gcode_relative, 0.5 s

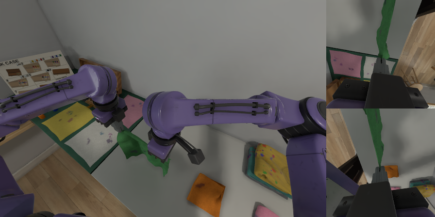R 294 19 1070, 0 0 -100, 90 -44 0, 2. L 383 205 1070, 0 0 -100, -90 43 0, 2. Base. Head 6 46. Camera 131 8 1455, 69 7 -72, 10 -100 0

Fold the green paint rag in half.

T1 G91 G1 X0.0 Y0.0 Z0.0 A0.0 B0.0 C0.0 S0.0
T2 G91 G1 X0.0 Y0.0 Z0.0 A0.0 B0.0 C0.0 S0.0
